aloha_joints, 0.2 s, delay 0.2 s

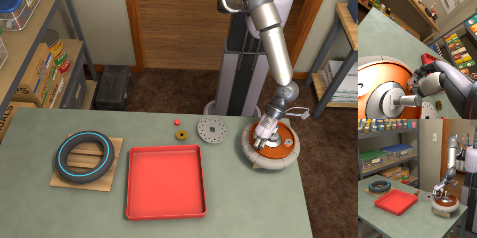R joints 128 -9 19 81 -65 -43 102, 602 -49 123, 0 0 -100, 81 -59 0, 17, tips 14 24 104, 20 53 105, 5 54 105, -8 35 47. Torso joints 831. Base. Camera 1129 -301 984, -58 -3 -81, -5 100 0
[2.238, -0.158, 0.333, 1.407, -1.134, -0.754, 1.773, 0.21, 0.014, 0.024, 0.104, 0.020, 0.053, 0.105, 0.005, 0.054, 0.105, -0.008, 0.035, 0.047, 0.831, 0.000, 0.000, 0.000]

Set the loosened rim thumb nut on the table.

[2.218, 0.244, 0.488, 1.564, -1.349, -0.335, 0.897, 0.03, 0.013, 0.042, 0.098, 0.018, 0.043, 0.102, 0.005, 0.046, 0.102, -0.008, 0.036, 0.047, 0.830, 0.000, 0.000, 0.000]
